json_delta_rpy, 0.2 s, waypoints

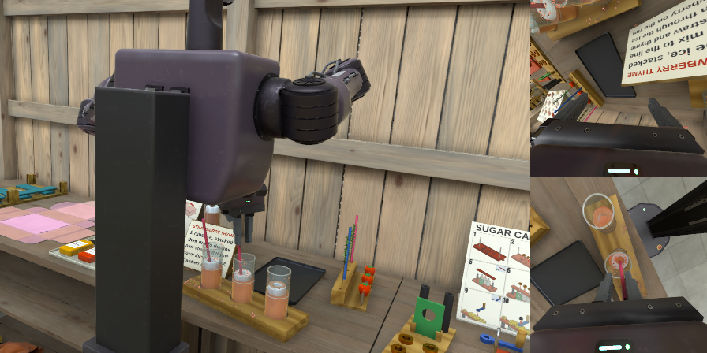R 275 13 193, -4 -10 -99, -92 39 0, 22. L 467 151 185, 21 -53 -82, 47 79 -39, 110. Base. Camera -614 -506 570, 87 46 -19, 48 -88 7

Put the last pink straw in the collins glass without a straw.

{"right": {"position": {"x": 4.1, "y": 0.2, "z": 25.5}, "rotation": {"roll": 0.4, "pitch": 0.1, "yaw": -0.5}}, "left": {"position": {"x": -0.2, "y": 0.1, "z": 0.4}, "rotation": {"roll": 0.1, "pitch": 0.0, "yaw": 0.0}}}
